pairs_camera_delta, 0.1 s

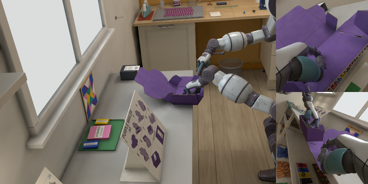R 458 -126 2417, -19 96 18, -65 2 -76, 0, tips 44 96 118, 40 136 150, 7 50 80. L 361 47 2130, 9 86 51, 85 19 -48, 0, tips 45 -96 117, 40 -136 149, 7 -50 80. Base. Camera 1941, -11 -87 -48

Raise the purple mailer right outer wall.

R: position x=+6 y=+7 z=+0 rotation rx=-1.5 ry=+0.5 rz=+2.0 thumb thumb_x=+0 thumb_y=+0 thumb_z=+0 index index_x=+0 index_y=+0 index_z=+0 middle middle_x=+0 middle_y=+0 middle_z=+0 | L: position x=+3 y=+10 z=+4 rotation rx=-2.3 ry=+1.5 rz=-2.1 thumb thumb_x=+0 thumb_y=+0 thumb_z=+1 index index_x=-1 index_y=+10 index_z=+4 middle middle_x=+0 middle_y=+0 middle_z=+0 | base forward=+0 left=+0 turn_left=+0.0
